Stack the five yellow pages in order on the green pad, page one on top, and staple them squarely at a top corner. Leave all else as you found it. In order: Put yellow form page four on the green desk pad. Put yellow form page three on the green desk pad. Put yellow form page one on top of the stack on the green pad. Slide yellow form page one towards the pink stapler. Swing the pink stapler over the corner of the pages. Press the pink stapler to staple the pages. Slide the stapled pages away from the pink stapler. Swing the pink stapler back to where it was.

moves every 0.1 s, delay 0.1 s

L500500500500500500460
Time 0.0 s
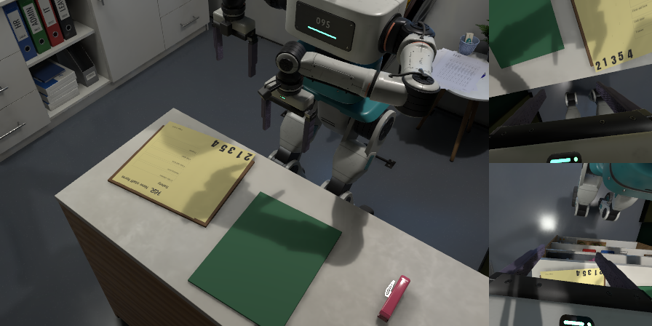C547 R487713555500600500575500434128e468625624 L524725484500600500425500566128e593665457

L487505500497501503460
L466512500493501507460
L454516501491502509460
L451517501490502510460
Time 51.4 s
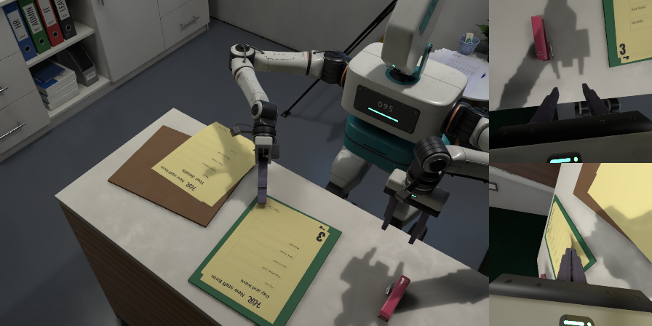C547 R506751447496550413502587550002e492722578 L591742415495600494419500559060e665699426

hold
hold
hold
R500499505
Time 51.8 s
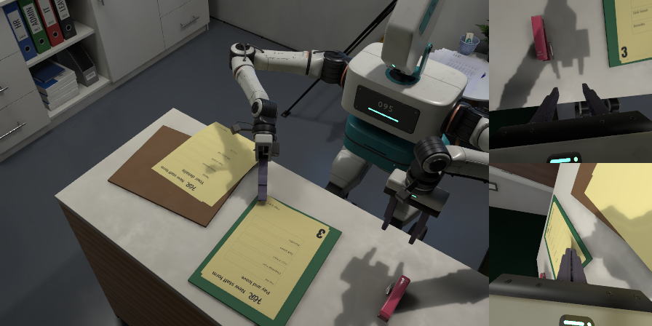C547 R507751449496550414502587550002e492722580 L591742415495600494419500559060e665699426

R501499508
R501499506
hold
hold
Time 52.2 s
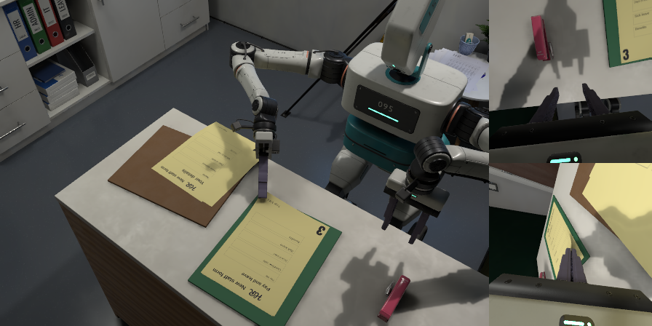C547 R507751451496550414502587550002e492722582 L591742415495600494419500559060e665699426

hold
R500500500500500500510
hold
hold
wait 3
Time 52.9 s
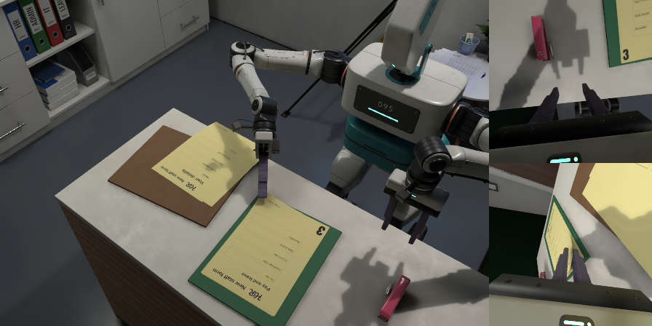C547 R507751451496550413502587550012e492722583 L591742415495600494419500559060e665699426

R500500512
R500499533
R495492544
R486480541500501500500
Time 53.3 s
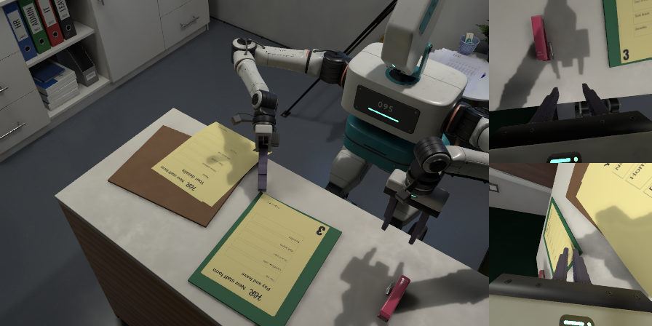C547 R507750461496550413502587550012e493723590 L591742415495600494419500559060e665699426

R480476539500501500500
R479479541499501500500
R480485544497502500500
R482493547496502500500
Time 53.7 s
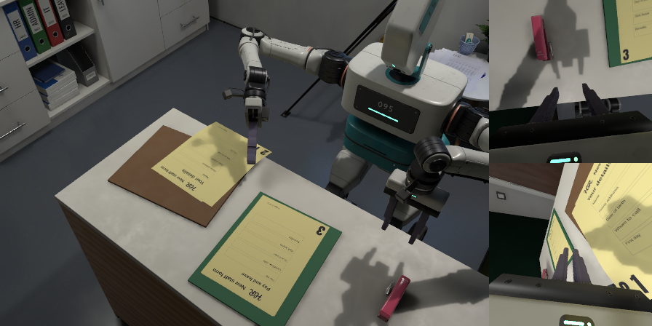C547 R498741479494548413503588548012e500724609 L591742415495600494419500559060e665699426

R485499548495502500500
R486502548495502501500e540516543
R486504548495502501500e542519539
R487505548494501500500e544520534
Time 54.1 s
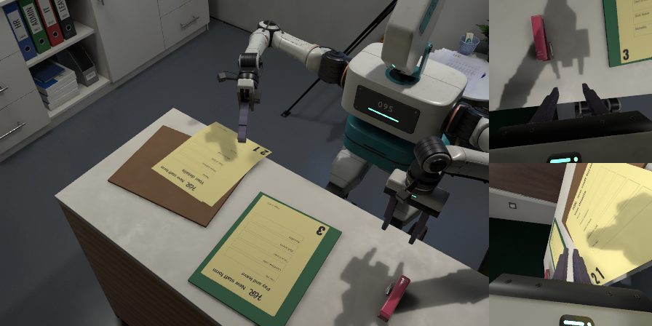C547 R491741501490541409504591541012e515730630 L591742415495600494419500559060e665699426

R487507549494501501500e546523529
R486507549494502501500e543527520
R486507548494501501500e540529514
R485510546493501501500e536531508
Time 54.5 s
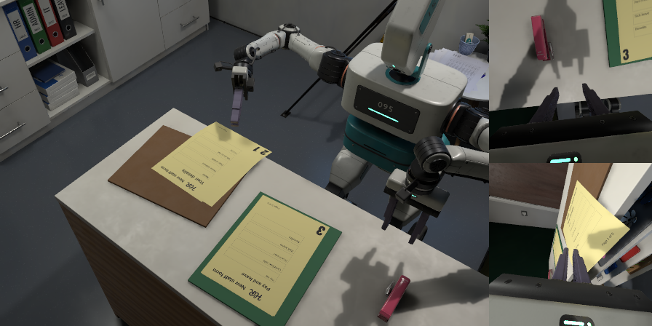C547 R485743523487532406504595532012e536740643 L591742415495600494419500559060e665699426

R481513543491501501500e530533502
R477518539488501502500e523536495
R474523533486501502518e514539488
R473527526484500503500
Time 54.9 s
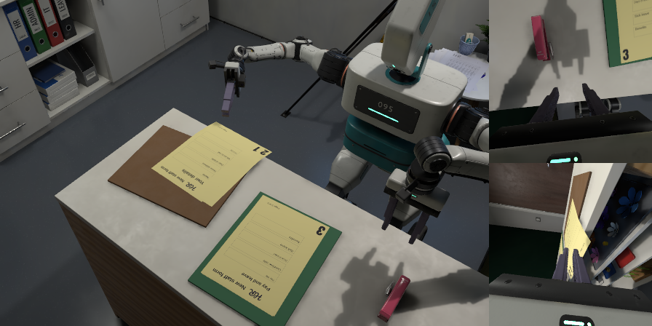C547 R477750542485515402503599515012e550755644 L591741415495600494419500559060e665699426

R479522516487500503500
R490511506
hold
hold
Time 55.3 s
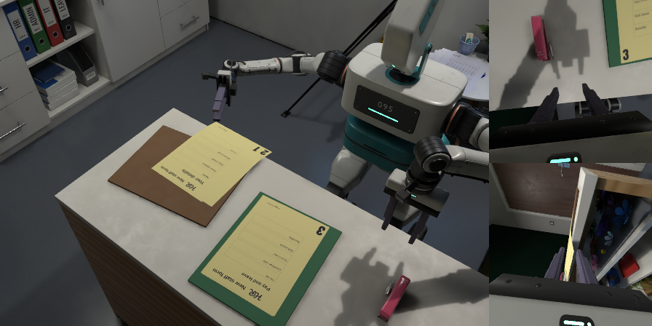C547 R469757547485500401500600500030e550768637 L591742415495600494419500559060e665699426

hold
hold
hold
R498500489
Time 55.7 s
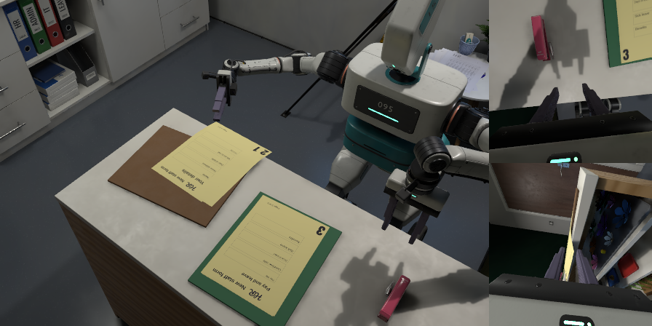C547 R469757547485501401500600501030e550768638 L591742415495600494419500559060e665699426

R497501479
R497501475499500499500
R498501477e490503495
R499500486e494502496
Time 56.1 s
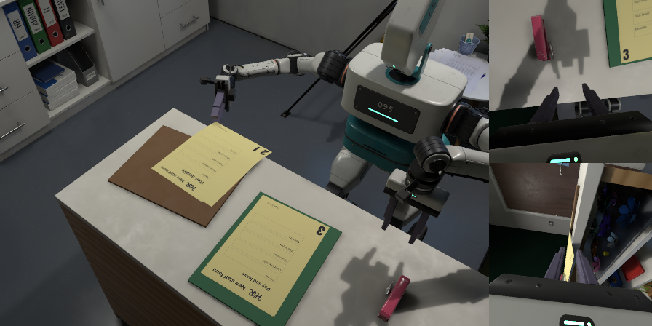C547 R468758538485500401501600500030e547768637 L591742415495600494419500559060e665699426

Re499500499
hold
R499500501500500500470
R499500500
R500500500
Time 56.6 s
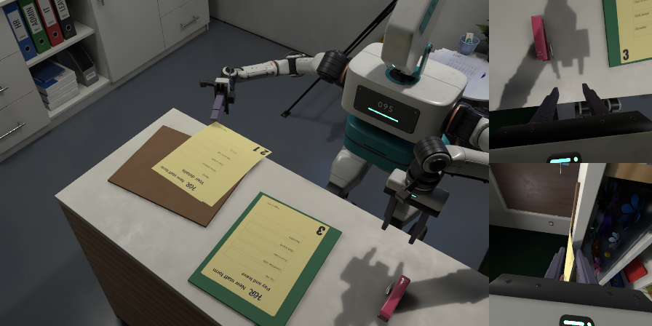C547 R468758536485500401501600500030e545768636 L591742415495600494419500559060e665699426

hold
hold
hold
hold
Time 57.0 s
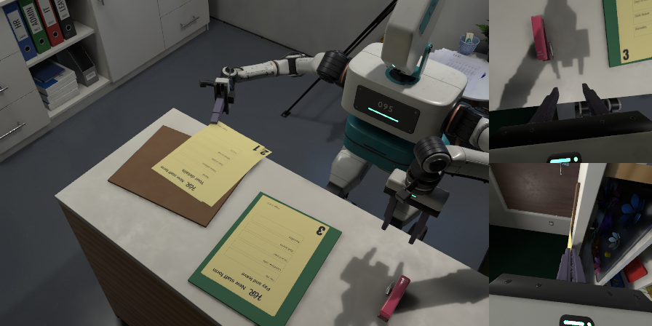C547 R468758536485500401501600500002e545768636 L591742415495600494419500559060e665699426

hold
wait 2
R499490499508500499500
R499480497515501499500
R503480492517500498500
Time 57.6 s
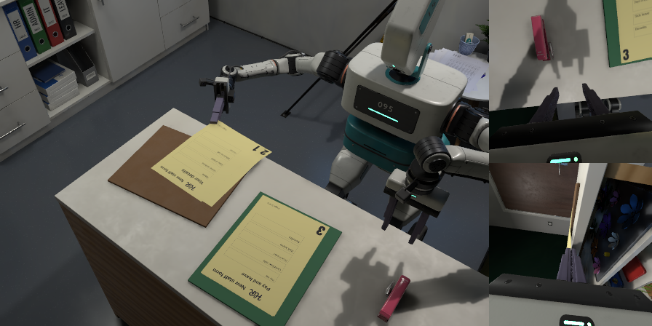C547 R468756536485504401501600504002e544764637 L591742415496600494419500559060e665699426

R504485488516500498500e481464506
R506490482516499498500
R509496478517499498500
R508504479517499498500
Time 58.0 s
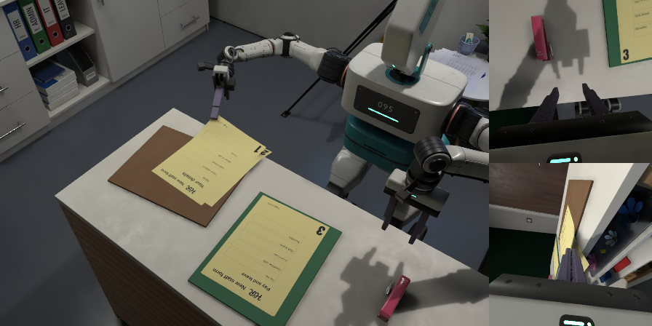C547 R469749531486530406504595530002e535747641 L591742415496600494419500559060e665699426

R506508482515499498500
R503506490509500498500
R501502497
hold
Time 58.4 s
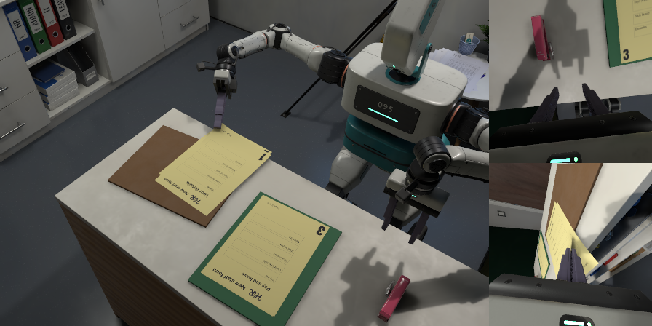C547 R472751523488550414506587550002e526736638 L591742414496600494419500559060e665699426

hold
R501500505500499500500
R502500511500498500500
R502500514
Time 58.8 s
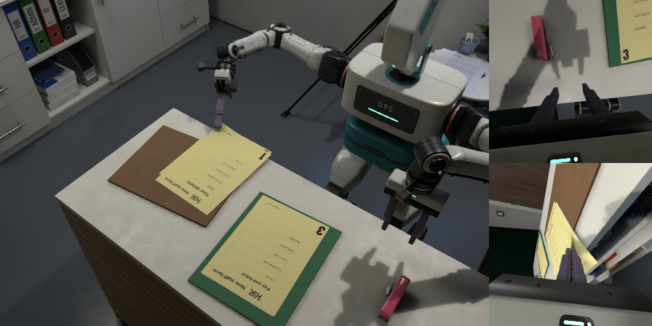C547 R472751525489550414506587550002e526737638 L591742415495600494419500559060e665699426

R501501512
R501501507
hold
R500500500501500500500
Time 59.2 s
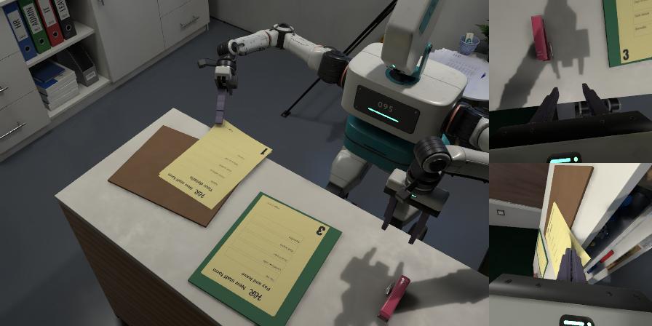C547 R473751529489550414506587549002e530738640 L591742415495600494419500559060e665699426

hold
hold
R500500505
R501501509
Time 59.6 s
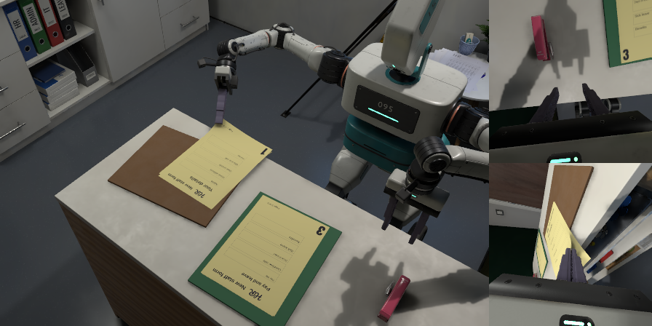C547 R473751529489550414506586550002e530738640 L591742415495600494419500559060e665699426

R501501507
hold
hold
R500499500500500500510
Re499503499
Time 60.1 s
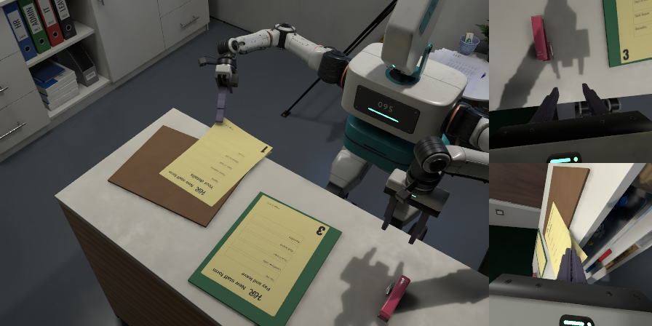C547 R473752532489550414506586550002e531739641 L591742415495600494419500559060e665699426

R500500500
hold
R501500503
R503501521
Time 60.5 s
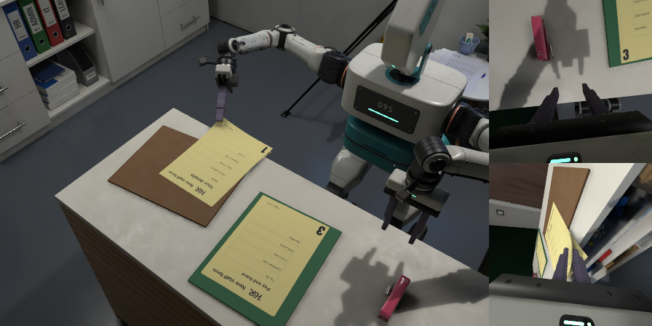C547 R473751532489550414506586550012e531739641 L591742415495600494419500559060e665699426

R504501537498500500518
R503503527492500501500e527520508
R501506509486500501500e521526502
R500507501484500502500e517527498
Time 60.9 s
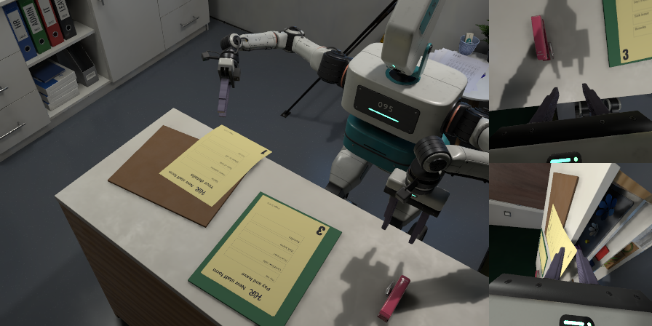C547 R475752543488543410505590542030e540745644 L591741415495600494419500559060e665699426

R500507500484500502500e516529496
R500507500483500502500
R499506501483500502500
R500506501484500502500
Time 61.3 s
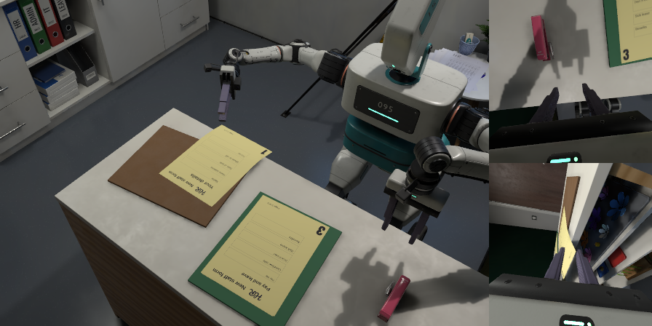C547 R475756543487518402502598518030e548758642 L591742415495600494419500559060e665699426

R501506501485500501500
R501504501491500501500e506514493
Re501501499
R500500500500500500500
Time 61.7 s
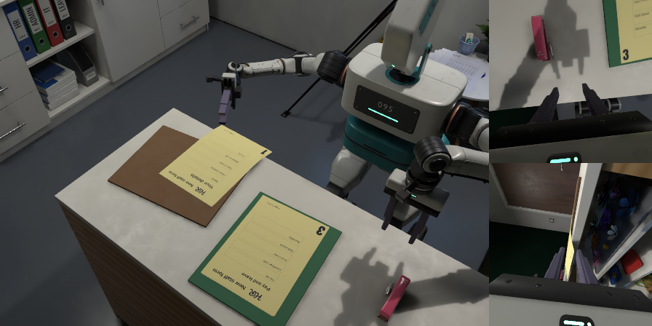C547 R475758543487500401500600500030e552769638 L591742415495600494419500559060e665699426

hold
R499500498
R498500489e493493503
R498501479e487488504
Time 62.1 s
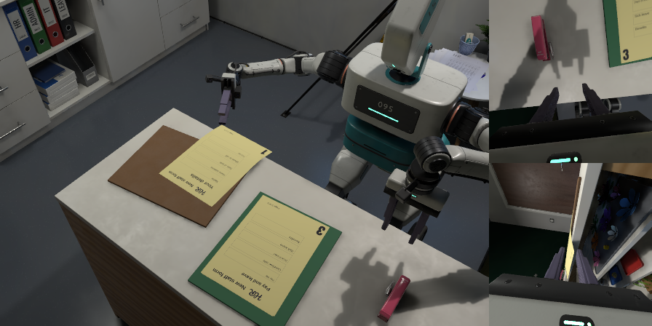C547 R474757542487500401500600500030e552769638 L591742415495600494419500559060e665699426

R497501475
R497501477
R498500486
hold
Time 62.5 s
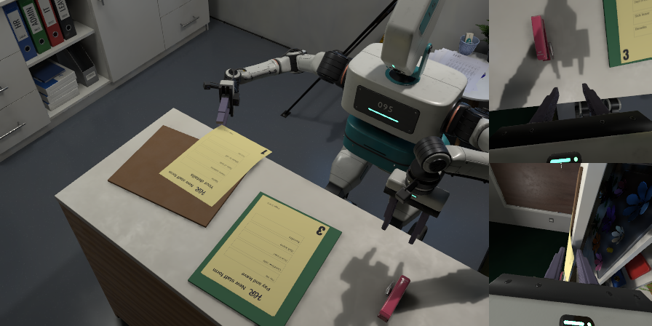C547 R473758532488500401500600500030e546765638 L591742415495600494419500559060e665699426

hold
R500500501500500500470
hold
hold
hold
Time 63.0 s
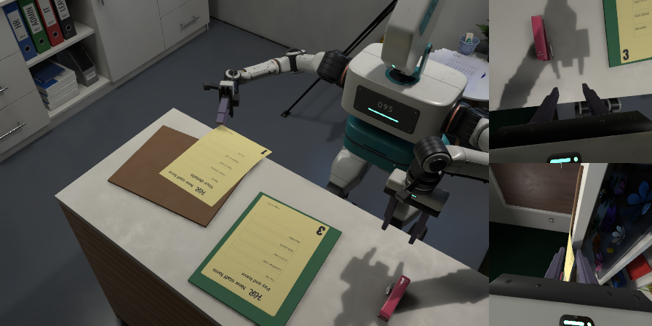C547 R473758532487500401500600500028e546765638 L591742415495600494419500559060e665699426

hold
hold
hold
hold
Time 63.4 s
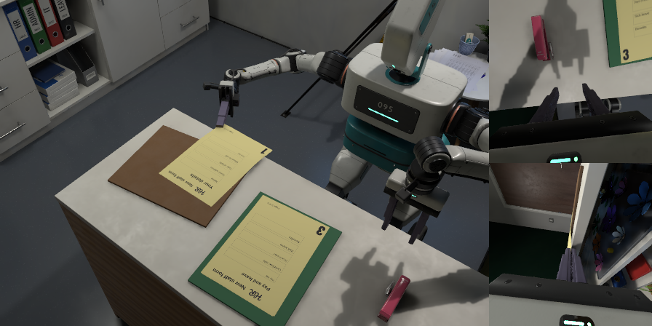C547 R473758532487500401500600500002e546765638 L591742415495600494419500559060e665699426

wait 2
R499479495505500499500
R499458489510500498500e479460511
R500451484511500499500e474457507
R498452482507500499500e473464500
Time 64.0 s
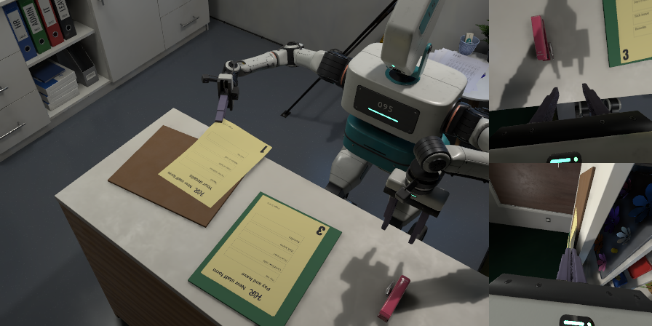C547 R473749530488508401502600508002e541756641 L591741415495600494419500559060e665699426

R497452479504500499500e472471494
R497452476502500500500
R497452477501500500500
R497452479501501500500
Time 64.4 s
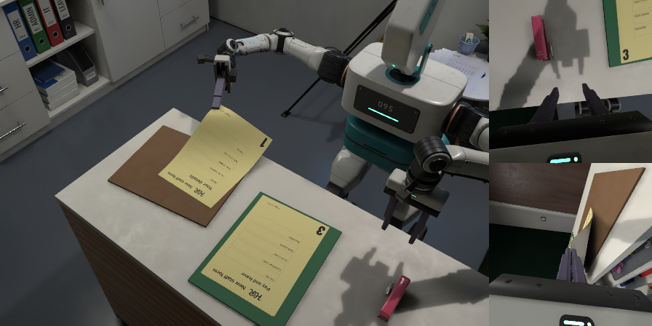C547 R472727521488517402502599516002e528741638 L591742415495600494419500559060e665699426

R497451481
R497450482
R498449482
R498449483
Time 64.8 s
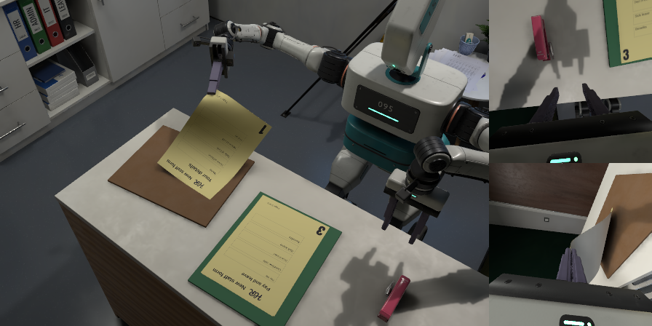C547 R471705512487518402503598518002e516731631 L591742415496600494419500559060e665699426

R497450483
R497450483
R498449483
R498453484e486473470
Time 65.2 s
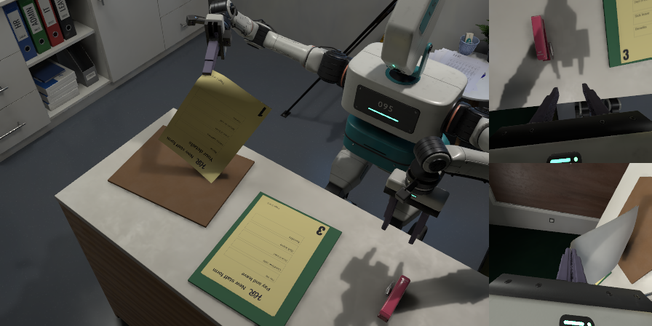C547 R469683504488518402503598518002e505722617 L591742415496600494419500559060e665699426

R499471490
hold
hold
R499501500
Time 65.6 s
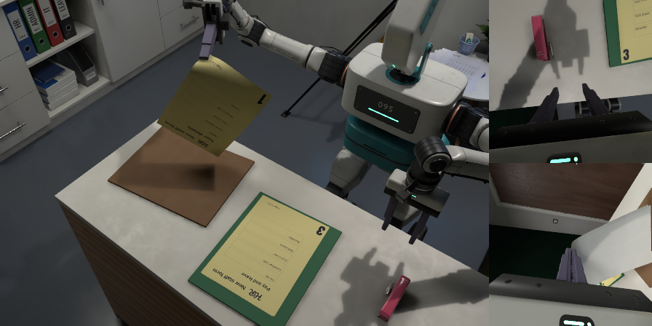C547 R469669499487518402503598518002e501714608 L591742415495600494419500559060e665699426

hold
R500500500
R502500495500499500500
R508500476
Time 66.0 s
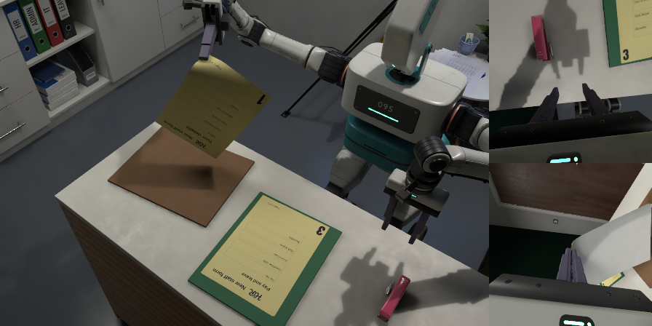C547 R469669499487517402502598517002e501715609 L591742415495600494419500559060e665699426

R515500457500499500500
R519501449500499500500
R519500449500499500500
R518500449
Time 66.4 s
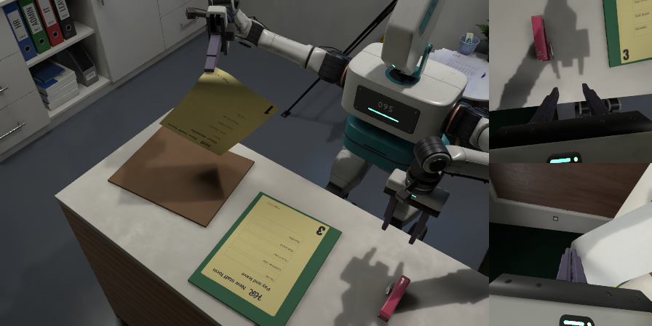C547 R475670483489518402502598518002e498710600 L591742414495600494419500559060e665699426

R518500449500499500500
R518500449499498500500
R518500450e500484466
R518501449e503483464
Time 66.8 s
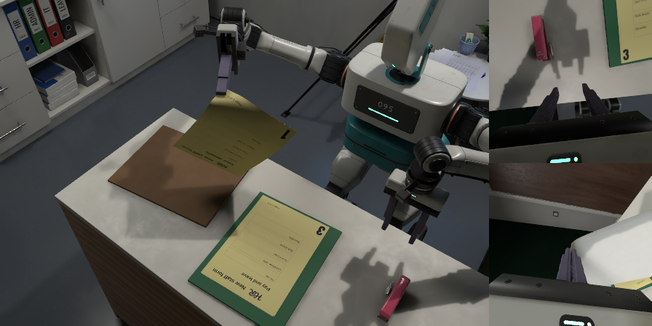C547 R483669460491518402502598518002e496704585 L591742415496600494419500559060e665699426

R518499450500499501500e505485461
R517500449
R517500449500499500500
R518500449
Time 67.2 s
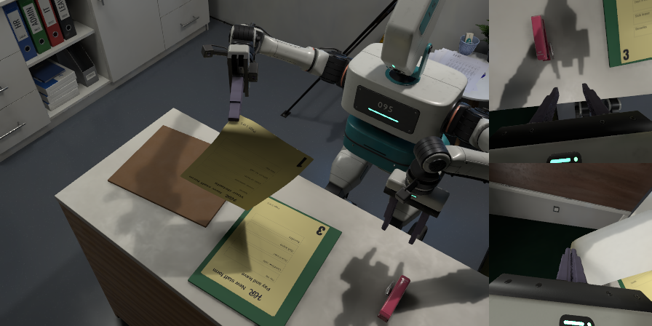C547 R491670437493518402501598518002e498697567 L591742415496600494419500559060e665699426

R518500450499499500500
R518500450
R517501453
R517504465500499500500
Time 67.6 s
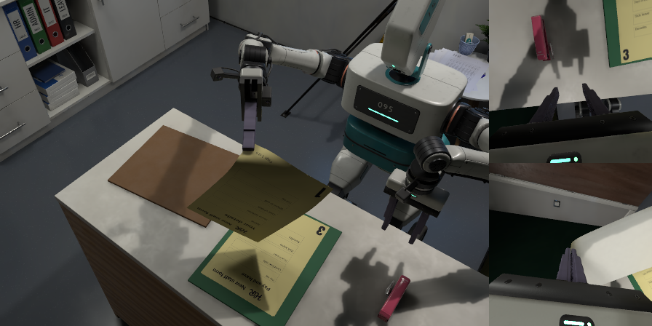C547 R499670415495518402501598518002e505694547 L591742415496600494419500559060e665699426

R515508485501499500500
R508513516501500500500
R504517541502500500500
R501520552503499500500e477503553
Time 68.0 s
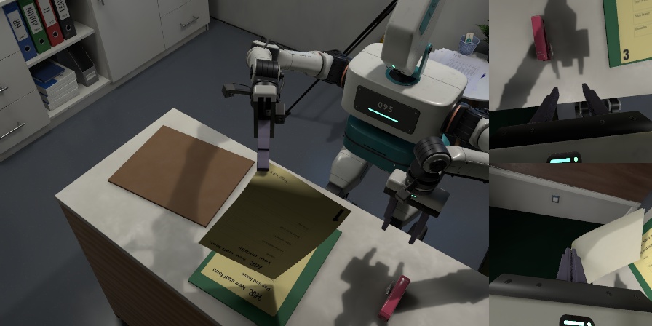C547 R505674408495519402501598519002e507694542 L591742414495600494419500559060e665699426

R502523552504499500500
R502527550505500500500
R502531547506500499500
R502535545507499499500
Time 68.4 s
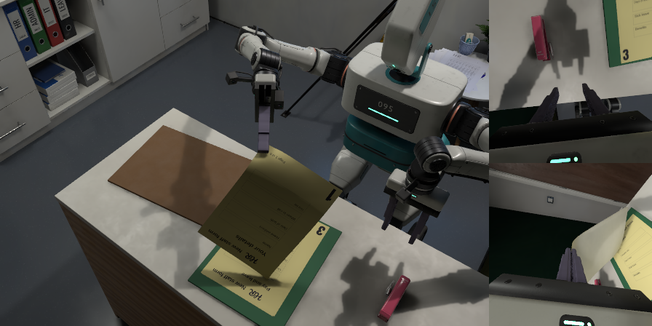C547 R506684430495523403501597523002e499696565 L591742415495600494419500559060e665699426

R501538543507499500500
R501541540507500500500
R501544538507500499500e499517536
R501546534507499499500e501516533
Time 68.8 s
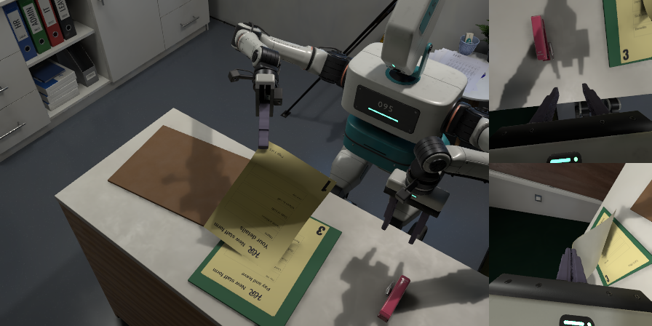C547 R507700449495531405501595531002e496704582 L591742415495600494419500559060e665699426

R502547531507499500500
R502549529508500500500
R501550527507500500500
R501551524506500500500
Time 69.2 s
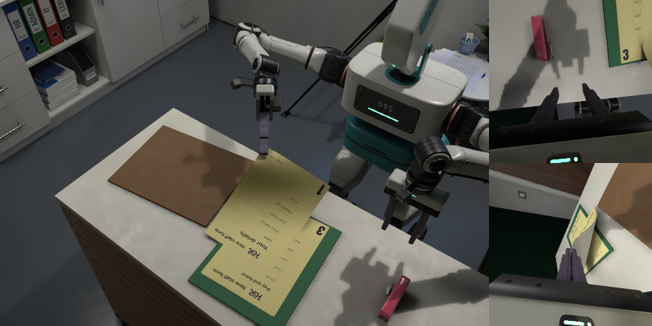C547 R507721463496541409502591541002e496712596 L591742415495600494419500559060e665699426

R501551520506500499500
R500550514505500499500
R500545503504500500500
R499527482503500500500e493495479
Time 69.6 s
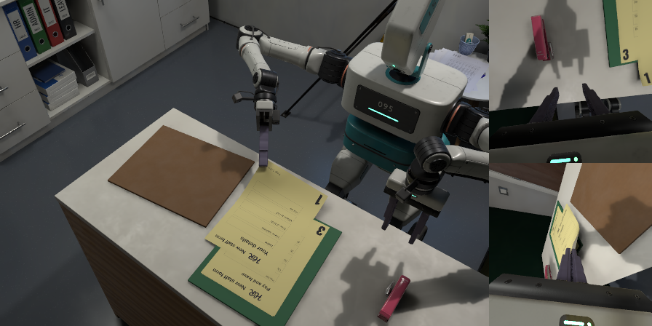C547 R508743472496548412502588548002e498720605 L591742415495600494419500559060e665699426

R499510463
R498501456
R498500456
R498499456
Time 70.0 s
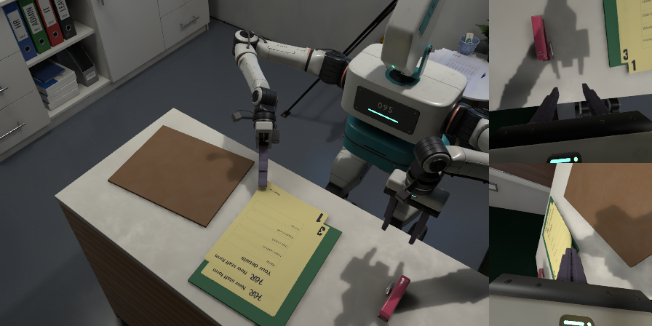C547 R507751459496551414502586551002e494717591 L591742415496600494419500559060e665699426

R498499460
R499500476
hold
hold
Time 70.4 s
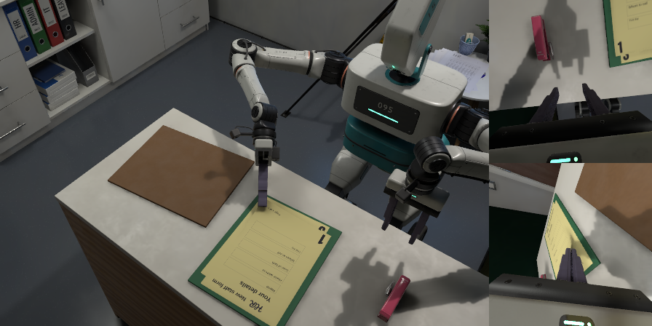C547 R507751443496551414502586551002e493715575 L591742414496600494419500559060e665699426

hold
hold
R500500505
R500500510
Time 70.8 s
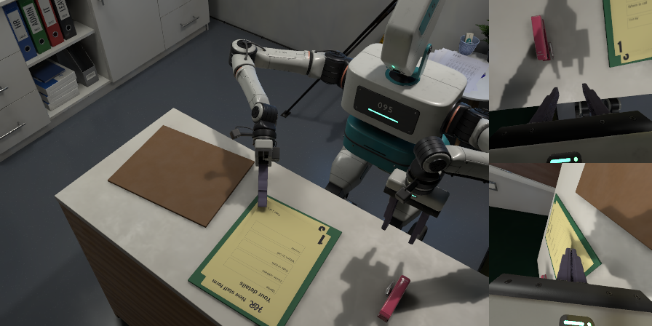C547 R507751443496550414502587550002e493715575 L591742415495600494419500559060e665699426

R500500512
R500501511
hold
hold
